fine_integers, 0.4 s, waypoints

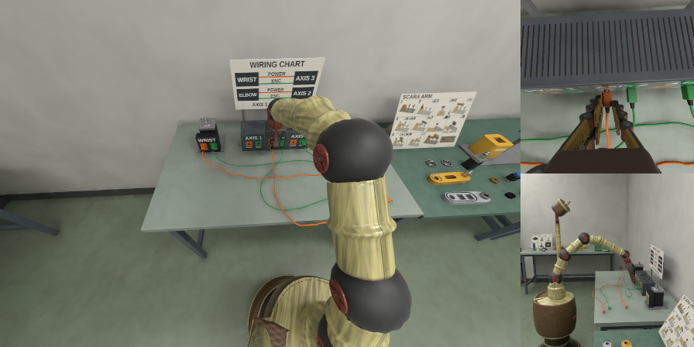R 697 326 72, 30 10 -95, 31 -95 0, 19. Camera 48 214 702, 58 16 -80, 26 -96 0
69684,32586,7220,-30126,-4799,-4922,1876

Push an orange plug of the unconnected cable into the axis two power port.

71204,33106,7193,-30063,-4796,-5201,0
